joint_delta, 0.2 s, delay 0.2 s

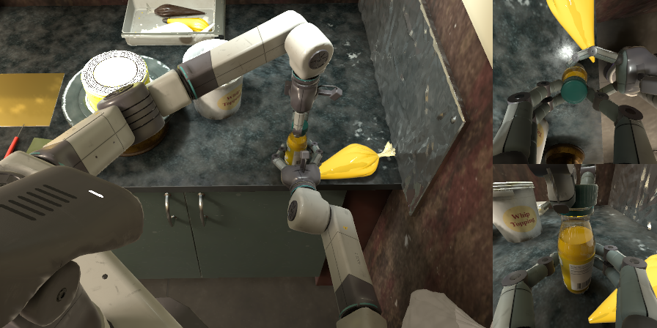R joints 48 -1 -70 47 -115 -3 -110, 648 227 66, 67 69 -25, 72 -70 -1, 43, tips 0 -28 144, 12 31 147, -12 32 147. L joints 65 26 -46 58 -128 100 -128, 653 230 152, 0 0 -100, -84 -54 0, 30, tips 0 24 145, 12 -25 146, -12 -22 146. Torso joints 349. Camera 37 -196 1033, 41 40 -82, 70 -72 0

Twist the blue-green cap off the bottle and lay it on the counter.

R490492519491496501482485t500521494i500479494m500479494 L482487543507464517776485t500482494i500517495m500510497
